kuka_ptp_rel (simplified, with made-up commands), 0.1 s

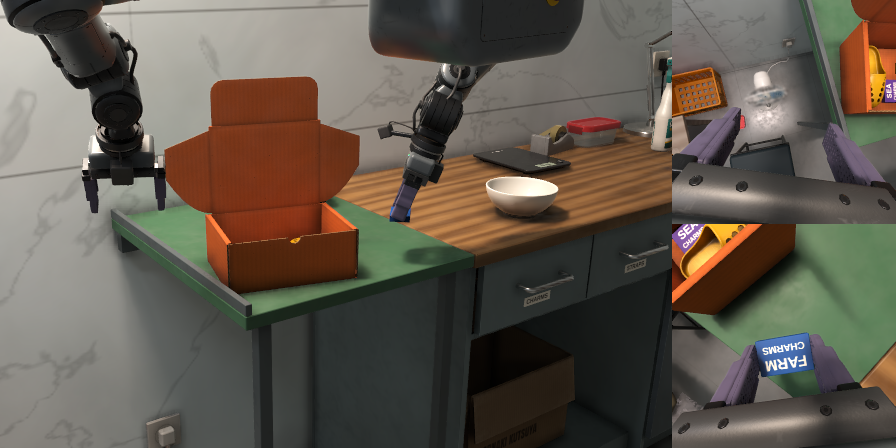R joints 63 64 -118 127 -24 -41 -92, 295 -215 107, 28 21 -94, 61 -80 0, 58. L joints 61 79 -89 119 -39 -17 -97, 433 317 204, 39 -27 -88, -57 -82 -1, 94. Torso joints 624. Base. Camera -669 971 587, 66 -68 -32, -72 -70 1

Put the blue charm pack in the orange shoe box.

R: PTP_REL {A1 1.30, A2 -3.28, A3 1.59, A4 -0.03, A5 -4.37, A6 0.28, A7 3.11}
R: GRIP(50.1)
